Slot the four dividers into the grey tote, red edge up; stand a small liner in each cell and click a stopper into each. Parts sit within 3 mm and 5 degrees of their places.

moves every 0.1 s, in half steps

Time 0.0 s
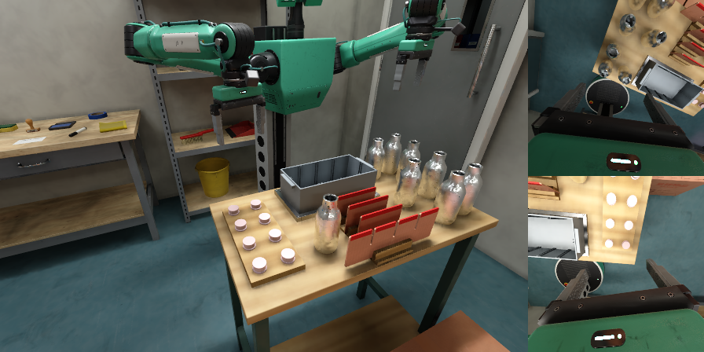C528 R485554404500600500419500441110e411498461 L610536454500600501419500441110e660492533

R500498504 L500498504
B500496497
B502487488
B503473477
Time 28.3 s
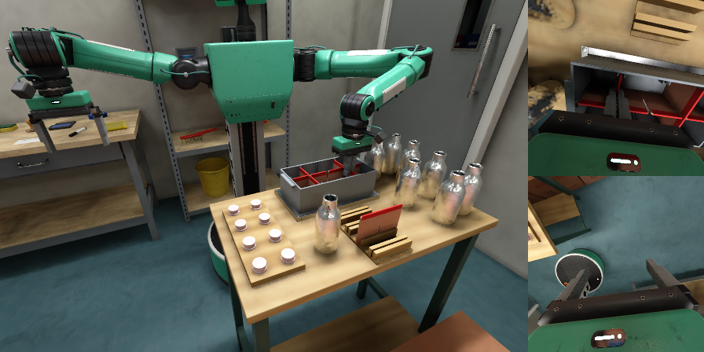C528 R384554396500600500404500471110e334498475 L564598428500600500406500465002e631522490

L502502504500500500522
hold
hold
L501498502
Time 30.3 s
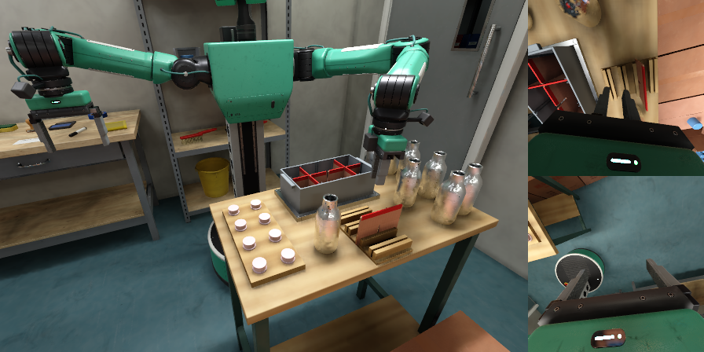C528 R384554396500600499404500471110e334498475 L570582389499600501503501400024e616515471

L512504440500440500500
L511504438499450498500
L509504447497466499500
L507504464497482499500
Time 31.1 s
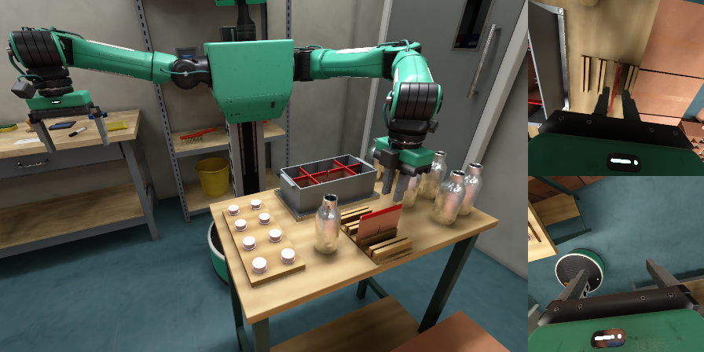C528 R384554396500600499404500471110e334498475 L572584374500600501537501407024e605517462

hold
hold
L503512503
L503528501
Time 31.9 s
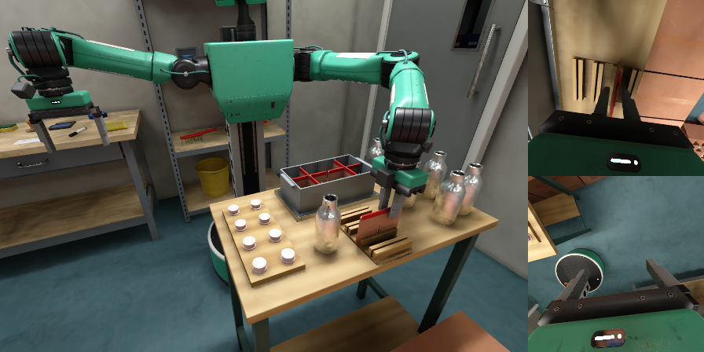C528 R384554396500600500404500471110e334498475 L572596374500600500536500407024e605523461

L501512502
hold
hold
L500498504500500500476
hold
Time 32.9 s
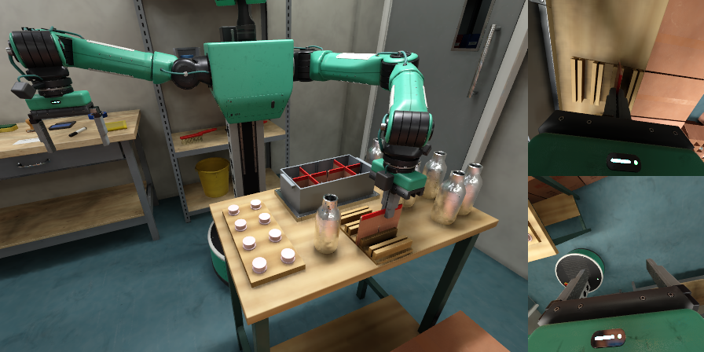C528 R384554396500600500404500471110e334498475 L572597374500600500536500407002e604524461

L501462502
L500430504
L497408512498502501500e504448505
L489408534500514500500e516450517
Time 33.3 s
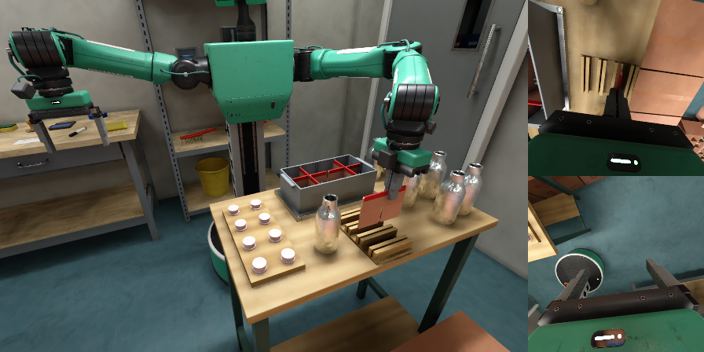C528 R384554396500600500404500471110e334498475 L571582376500600499535499406002e606517462

L476422553500528500500e524458524
L473446561500544500500
L472470564502558499500
L473484561502566499500
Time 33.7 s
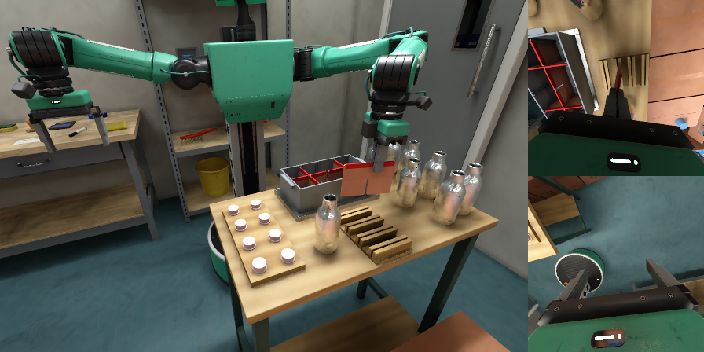C528 R384554396500600500404500471110e334498475 L566572388500600499500499400002e612510468

L473490561502568499500
L473494561501570502500
L473496561501570502500
L473498561500568500500
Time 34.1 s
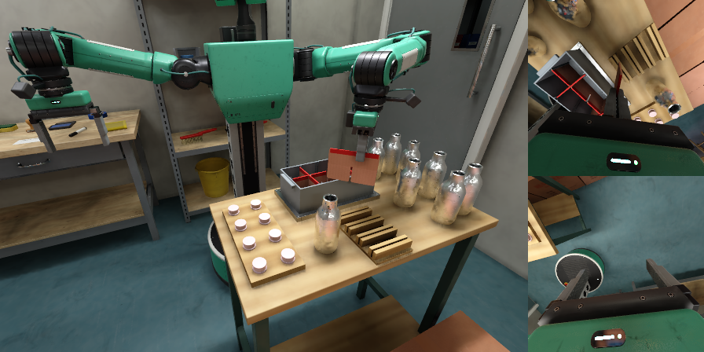C528 R384554396500600500404500471110e334498475 L560571401500600499450499413002e618510474

L472500559502566499500
L472500559502568499500e510496513
L472498559500566500500
L472498564500560500500
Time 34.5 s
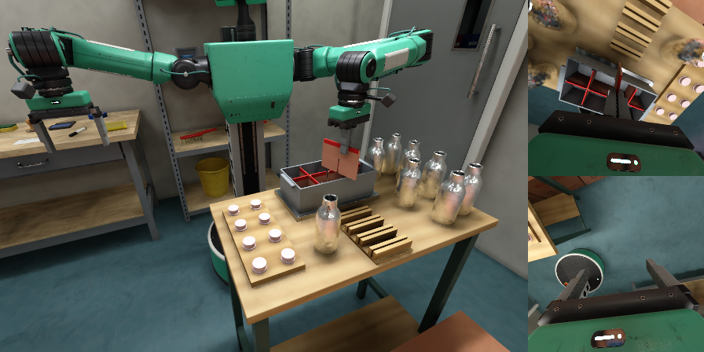C528 R384554396500600500404500471110e334498475 L554571413500600499415499447002e621509478

L474498563500548500500
L479498549500528500500
L486498533503512501500
L494500516503504501500
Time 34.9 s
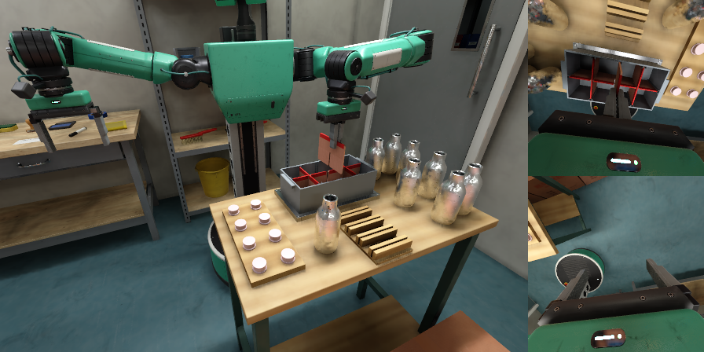C528 R384554396500600500404500471110e334498475 L549570422500600500407500464002e623510480

hold
hold
L502498504
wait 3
L501508502
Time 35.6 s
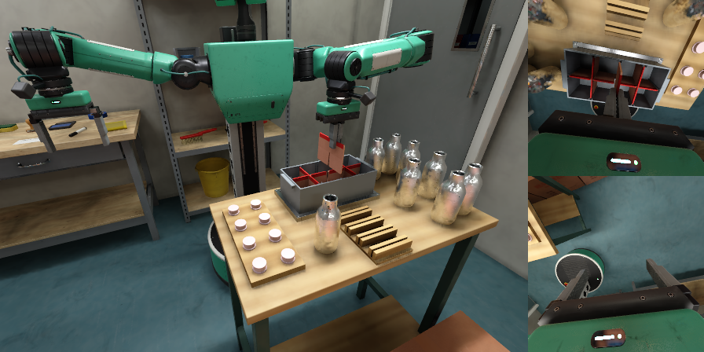C528 R384554396500600499404500471110e334498475 L549571422500600500407500464002e623510480

L498516501
L498522501
L501528502
L502540504
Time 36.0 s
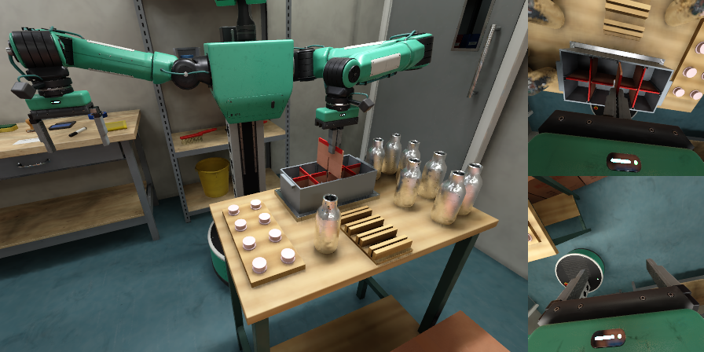C528 R384554396500600500404500471110e334498475 L549576422500600500407500464002e623512479

L502550504
L501564502e496528491
L501572502e496528491
L501568502e493532490
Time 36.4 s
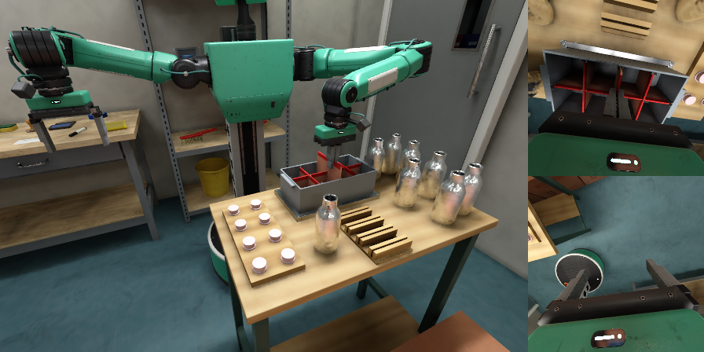C528 R384554396500600500404500471110e334498475 L549589422500600500407500464002e622518478

L501556502
L501536502
L501518502
L501508502
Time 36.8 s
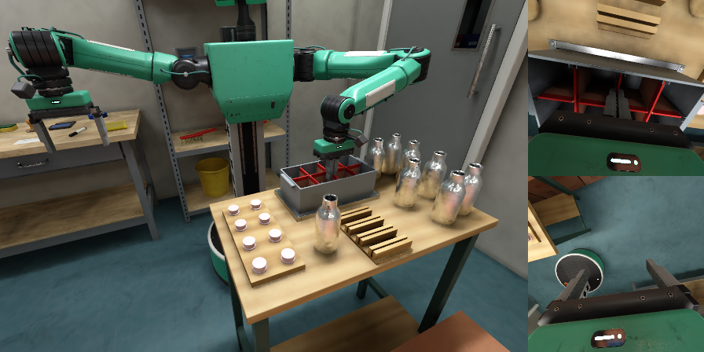C528 R384554396500600499404500471110e334498475 L549598422500600500407500464002e622523477

hold
hold
hold
L501502502499500498522
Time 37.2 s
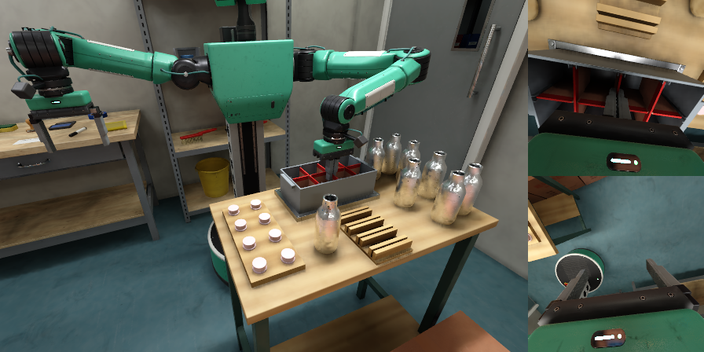C528 R384554396500600499404500471110e334498475 L549598422500600500407500464002e622523477

hold
L501502502498500501500
L502498504
L502494504
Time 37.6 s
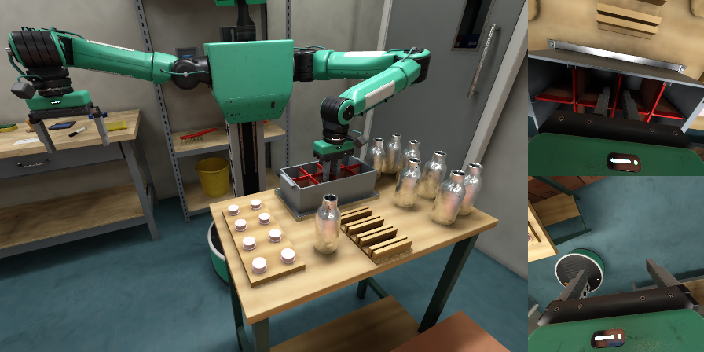C528 R384554396500600499404500471110e334498475 L549598422500600500407500464024e622523477

L501482502
L502466504
L508442507
L517422514500500500528
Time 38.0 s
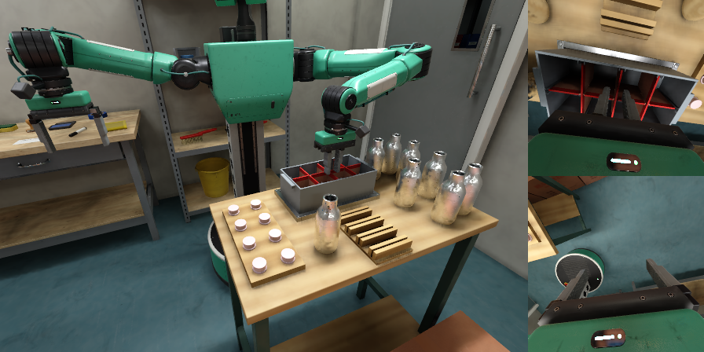C528 R384554396500600500404500471110e334498475 L550589423500600499407500464024e623520479

L540420530
L563432546
L580452558e550478585
L586470562
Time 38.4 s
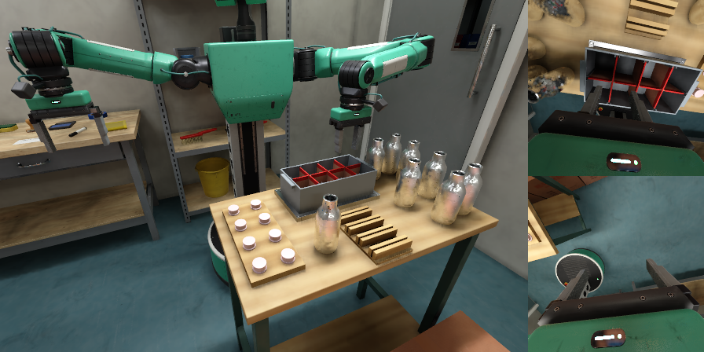C528 R384554396500600499404500471110e334498475 L564576432500600499407499464052e632513492

L587480564
L589484564
L589488564
L587490564
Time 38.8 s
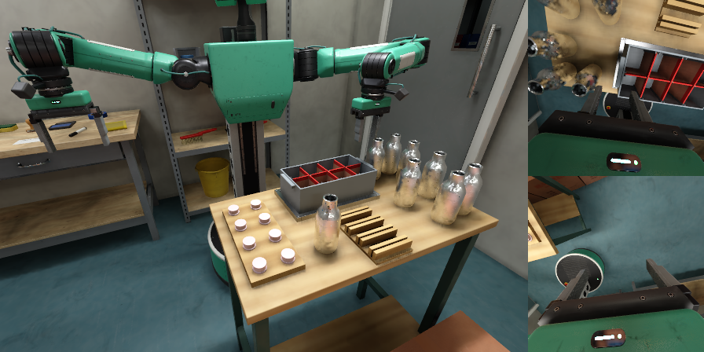C528 R384554396500600500404500471110e334498475 L583573445500600499407499464052e641515515

L577492557e518504591
L566492547
L546494532
L527496521
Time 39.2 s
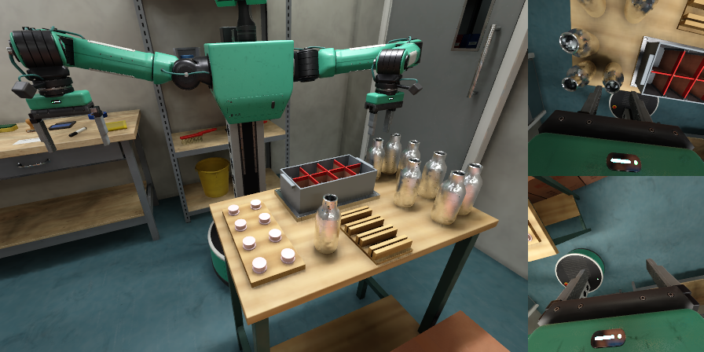C528 R384554396500600499404500471110e334498475 L595572454500600499407499464052e645517533

L513496509
L504498505
hold
hold
hold
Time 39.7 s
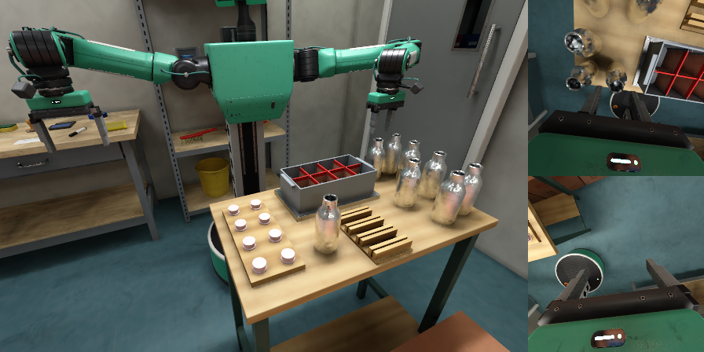C528 R384554396500600499404500471110e334498475 L596572455500600500407500464052e645517535

L500510500
L500524500
L502540499
L501550502503500501500
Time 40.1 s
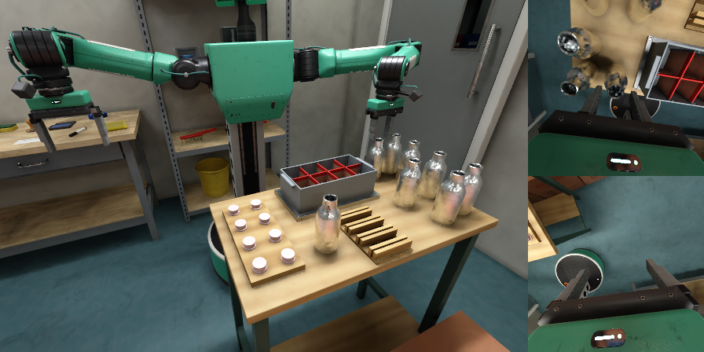C528 R384554396500600499404500471110e334498475 L596578454500600500407500464052e645518534

L501542502
L501524502500500500500
L501510502
hold
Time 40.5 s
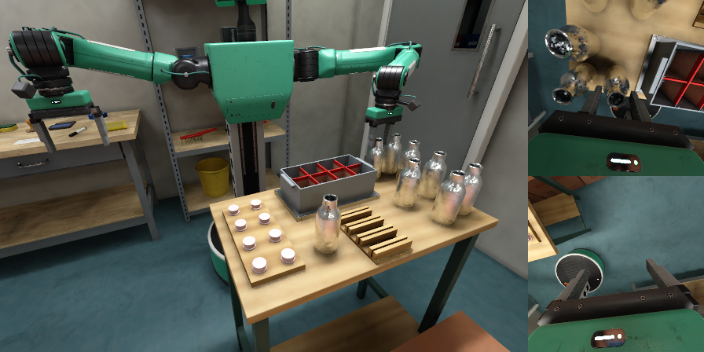C528 R384554396500600499404500471110e334498475 L596584454500600501407500464052e645520533

hold
L499498503500500500460
L499498503500500500460
L501498502500500500460
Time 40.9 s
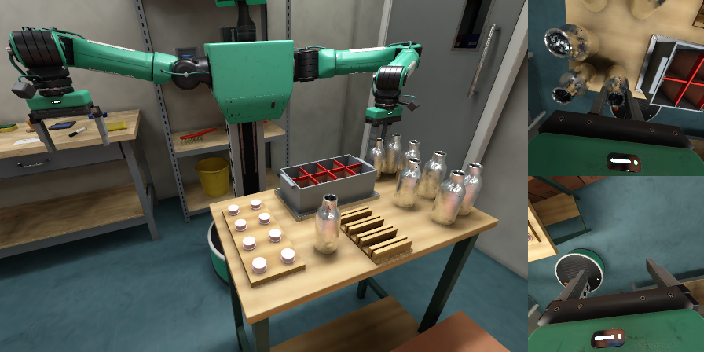C528 R384554396500600499404500471110e334498475 L596583454500600501407500464032e645520533

L501498502498500501468
hold
hold
hold
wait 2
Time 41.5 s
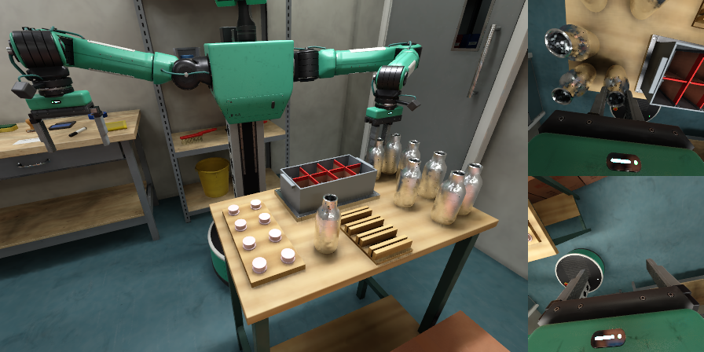C528 R384554396500600499404500471110e334498475 L596583454500600500407500464032e645520534

L501486502
L499468503
L496440502
L493416499e498474490
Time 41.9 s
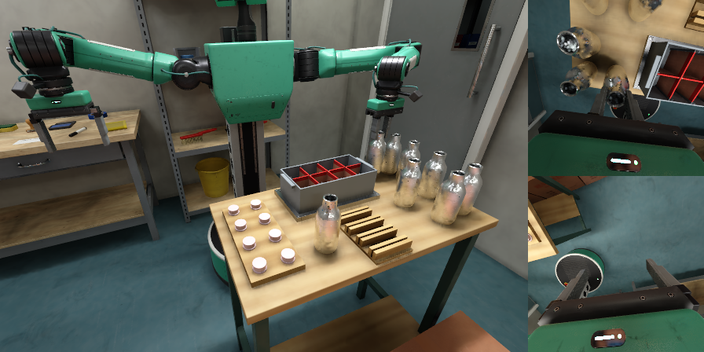C528 R384554396500600500404500471110e334498475 L596575454500600500407500464032e645519534

L481404493e494462478
L468404488e491460462
L447416480
L430430473
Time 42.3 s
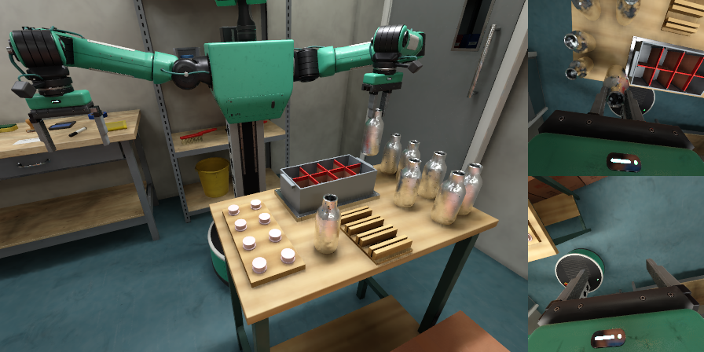C528 R384554396500600499404500471110e334498475 L587556451500600500407500464032e643511527

L417454468
L409470465500500500500
L404486463e464468404
L402496464e458468405
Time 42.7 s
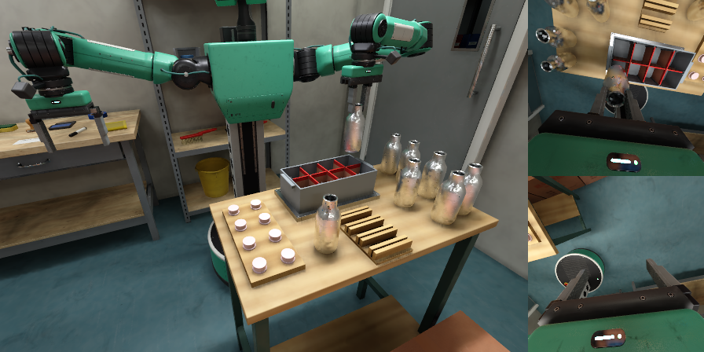C528 R384554396500600500404500471110e334498475 L567551443500600500407500464032e637504508

L402500464e452474405
L404500463e446480406
L404500463e440482409
L404498463e437486412
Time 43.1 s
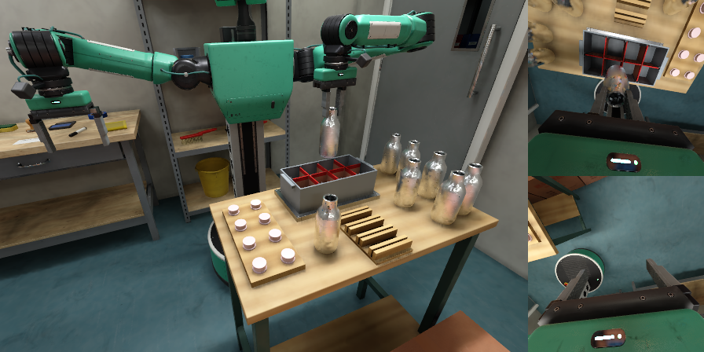C528 R384554396500600500404500471110e334498475 L546551434500600501407500464032e626498488

L404498465e433488417
L408500463e429488423
L419500467e432490434
L434500476e443494449
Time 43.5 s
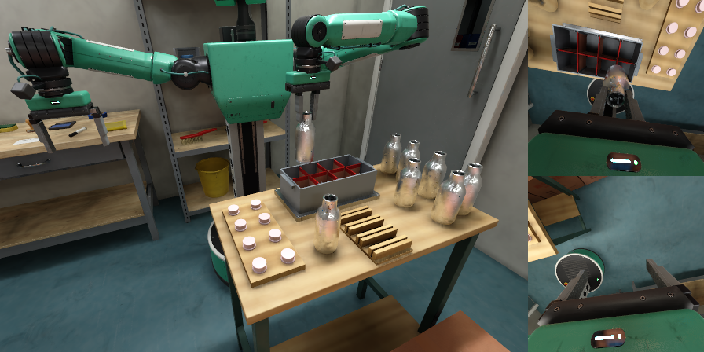C528 R384554396500600500404500471110e334498475 L527551427500600501407500464032e611496472

L453498484
L472498491
L488498499
hold
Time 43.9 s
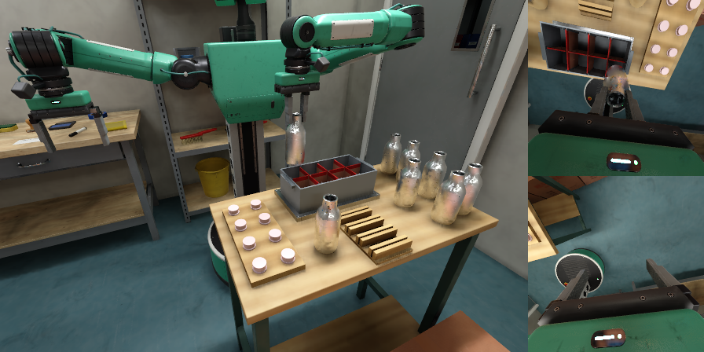C528 R384554396500600499404500471110e334498475 L521551425500600500407500464032e605495467

hold
hold
hold
L503512503
L503528503
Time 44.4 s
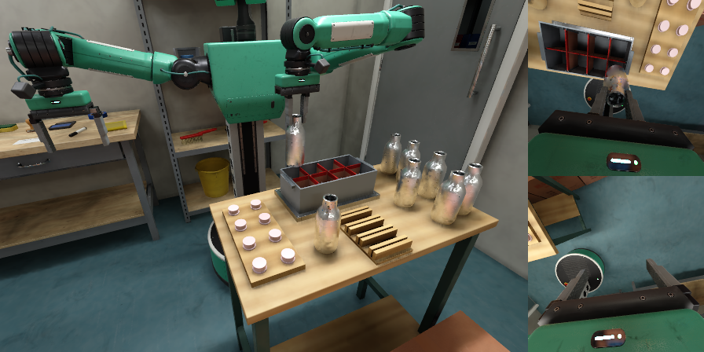C528 R384554396500600499404500471110e334498475 L521553425500600500407500464032e605496466

L503540503
L502548504
L502562504
L501574502e499534489
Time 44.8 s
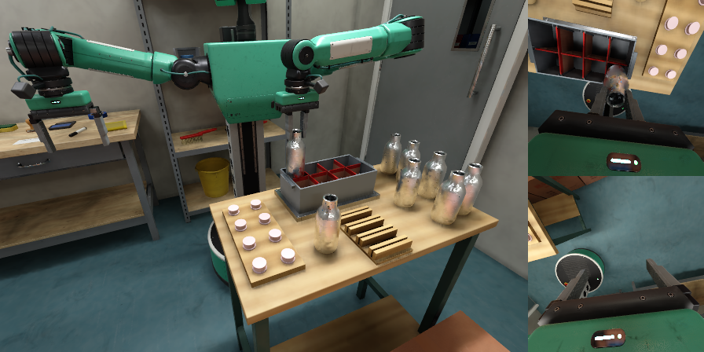C528 R384554396500600499404500471110e334498475 L522566425500600500407500464032e606502465

L501582502
L502578504
L502558504
L502534504
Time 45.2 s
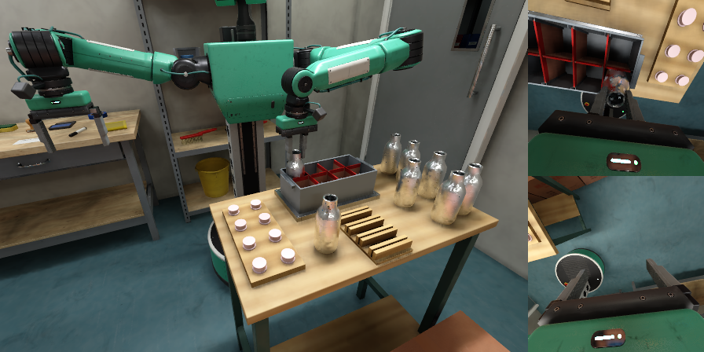C528 R384554396500600500404500471110e334498475 L522580425500600500407500464032e606509463

L501514502
hold
hold
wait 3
L500498504
